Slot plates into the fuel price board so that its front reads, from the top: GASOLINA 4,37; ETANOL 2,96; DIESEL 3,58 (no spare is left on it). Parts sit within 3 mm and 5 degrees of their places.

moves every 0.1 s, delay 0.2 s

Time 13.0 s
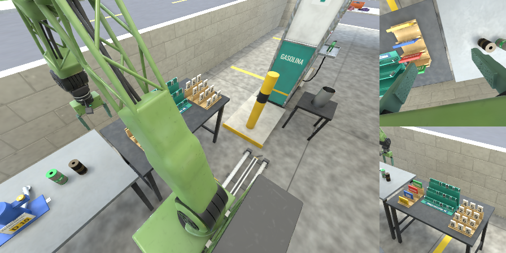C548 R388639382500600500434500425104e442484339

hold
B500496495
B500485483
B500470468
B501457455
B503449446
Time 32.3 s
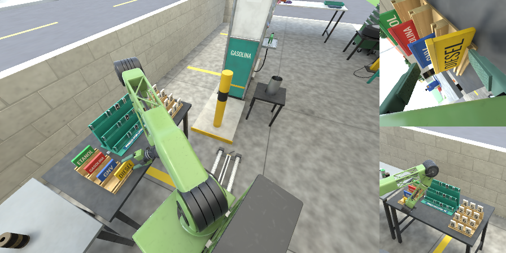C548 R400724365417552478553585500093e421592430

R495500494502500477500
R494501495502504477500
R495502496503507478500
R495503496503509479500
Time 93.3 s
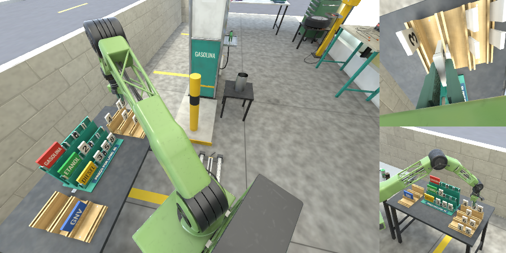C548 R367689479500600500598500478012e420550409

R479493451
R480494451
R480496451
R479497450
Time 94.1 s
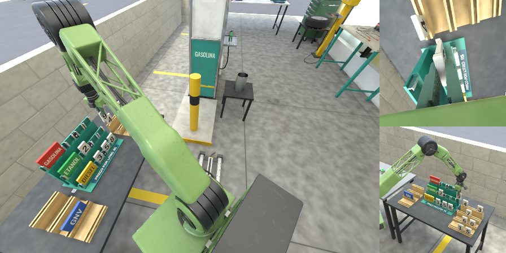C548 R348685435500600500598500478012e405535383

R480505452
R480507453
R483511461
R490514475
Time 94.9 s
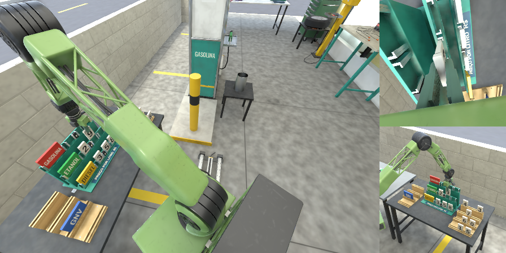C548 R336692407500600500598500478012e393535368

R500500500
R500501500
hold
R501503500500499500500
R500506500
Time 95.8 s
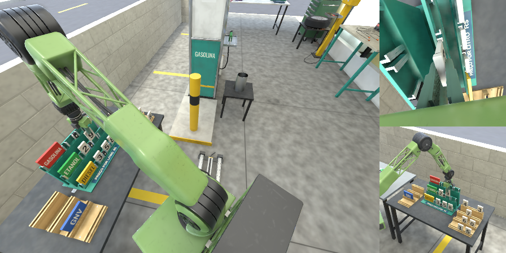C548 R336697407500600499598500479012e391538369

R500517500
R500511500
R500504500
R500501500
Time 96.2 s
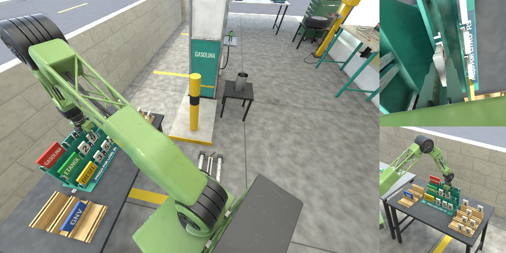C548 R336704407500600499598500479012e389543371

hold
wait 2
R500500500500500500522
hold
hold
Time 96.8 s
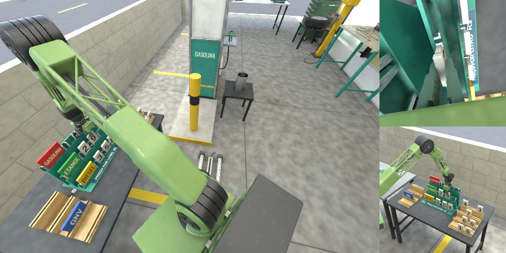C548 R336704407500600500598500479012e388543371

hold
hold
hold
hold
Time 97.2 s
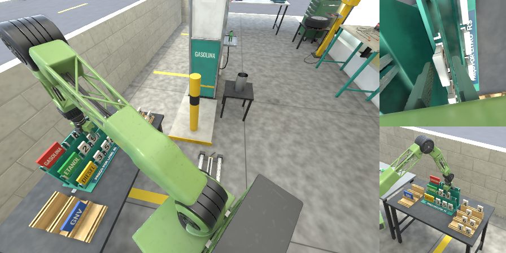C548 R336704407500600500598500479034e388543371

hold
R500486500
R501473502
R509472510
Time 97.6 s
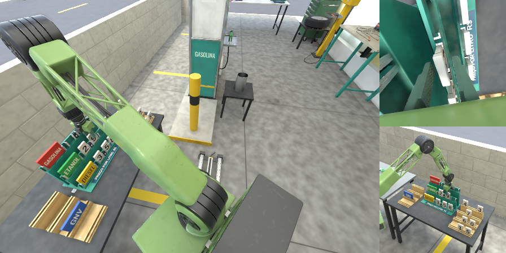C548 R337703407500600499598500479034e389542371

R518482521
R527493532
R533500538
R534507540
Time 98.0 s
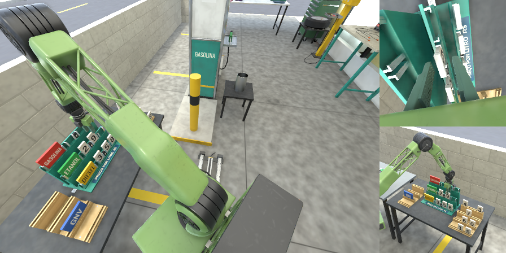C548 R342693413499600500598500479034e397535375

R534510540500501499500
R534511540
R533512540
R533513539
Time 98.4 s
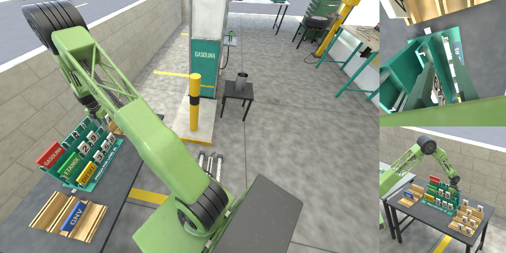C548 R357696431500600499598500478034e406538388

R533514539
R533516539
R533517539
R532518538
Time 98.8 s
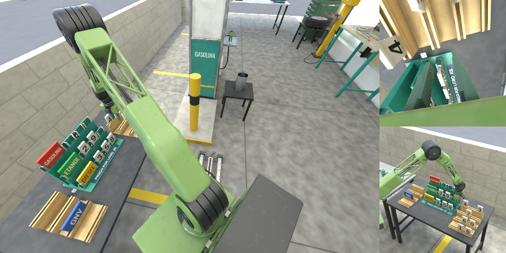C548 R372702448500600499598500478034e415544401

R530521536
R525525530
R519529522
R510530512
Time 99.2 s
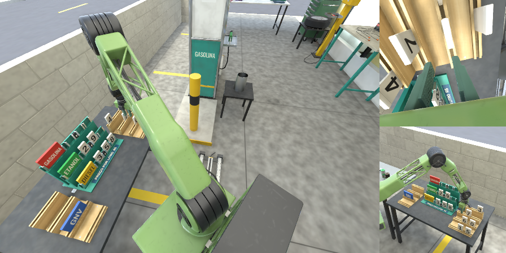C548 R386711464500600499598500478034e423553413

R503528503
R500516500
R500505500
R500499500
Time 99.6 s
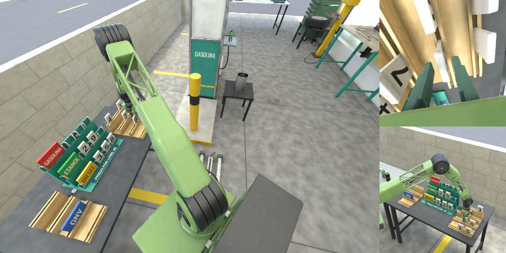C548 R390724468500600499598499478034e423562419

hold
R499500500500500500473
hold
hold
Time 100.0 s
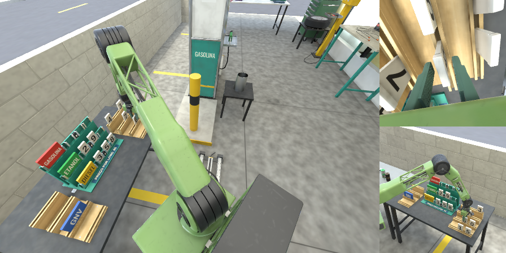C548 R390724469500600499598500478034e423562419

hold
hold
hold
R500497500
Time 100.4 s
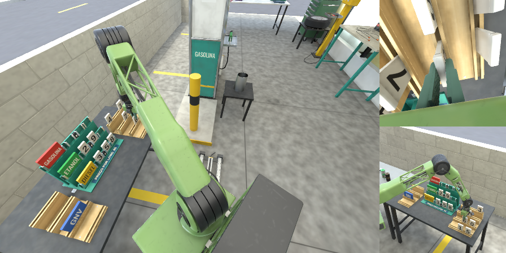C548 R390724469500600499598500478012e423562419

R499485499
R496472496
R486464487
R476465478
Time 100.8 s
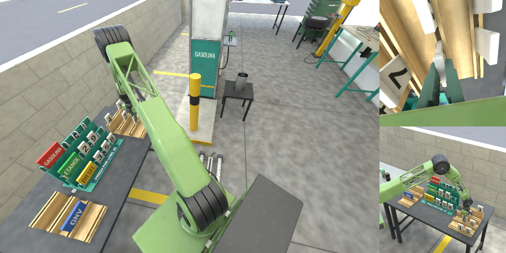C548 R389719468500600499598500478012e424557416

R470468472500500500500
R467470469
R465473468
R464476467
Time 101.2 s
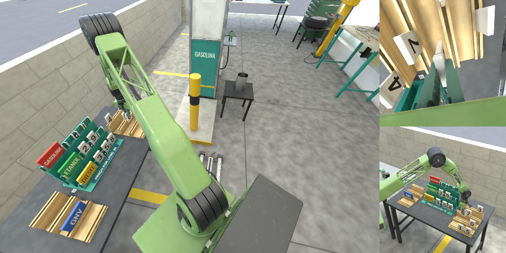C548 R378704458500600500598500478012e418545404

R464479466
R463479466
R463482466
R463485466
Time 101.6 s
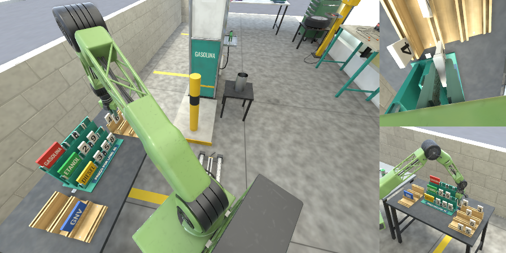C548 R362694444500600500598500478012e410538391

R463489466
R465495468
R475507478
R487515488
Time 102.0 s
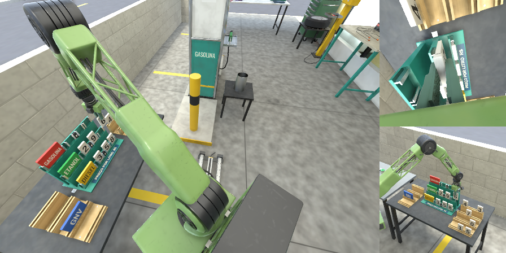C548 R346688429500600500598500478012e401536379

R496511496
R499503499
hold
hold
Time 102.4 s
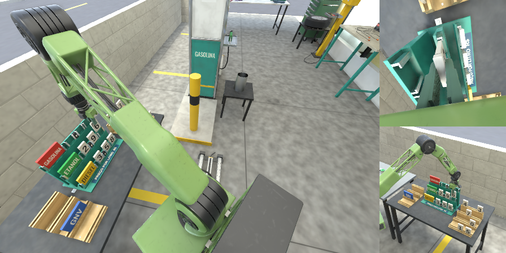C548 R340692424500600500598500478012e397539378

hold
hold
R500501500
R500502500500499500500
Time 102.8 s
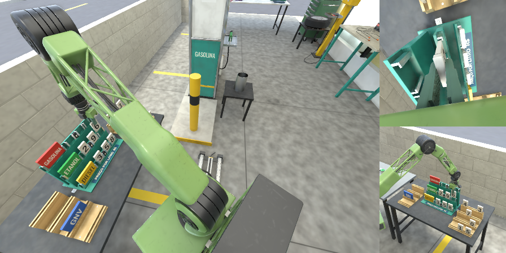C548 R340692424500600500598500478012e397539378

R500504500
R500507500
R500512500
R500516500
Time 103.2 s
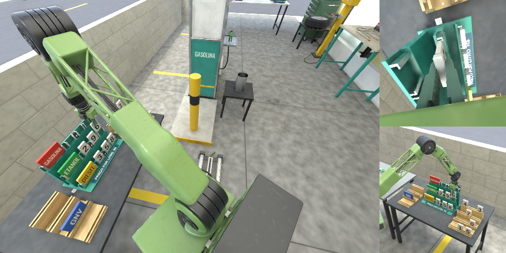C548 R340694424500600500598500479012e397540379

R500519500
R500518500
R500514500
R500508500
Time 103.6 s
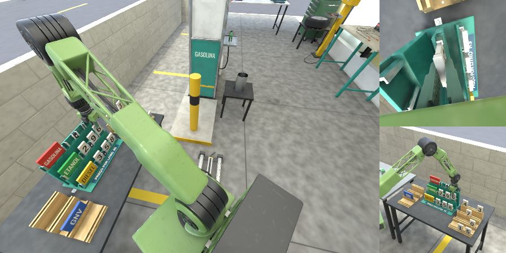C548 R340703424500600500598500479012e394545381

R500503500
hold
hold
hold
